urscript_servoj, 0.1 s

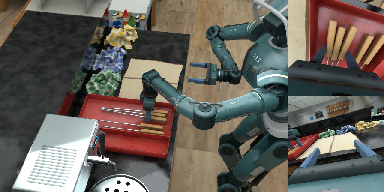R joints 60 31 -114 137 -45 -113 -84, 385 -95 52, 100 1 1, 1 -100 0, 110. L joints 89 34 -91 79 89 -88 45, 548 192 17, 1 0 -100, 0 100 0, 60. Torso joints 414. Base. Camera 372 1545 1359, 11 -73 -67, -99 -16 1
servoj([1.0431, 0.5488, -1.9922, 2.3843, -0.7844, -1.9684, -1.4702]) # right
rq_move(0) # right
servoj([1.5551, 0.5977, -1.5903, 1.3738, 1.5529, -1.5338, 0.7772]) # left
rq_move(116) # left
set_torso([0.414])
set_base([0.000, 0.000, 0.0000])

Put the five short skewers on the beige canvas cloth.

rq_move(209) # left
set_base([0.000, 0.000, -0.0001])
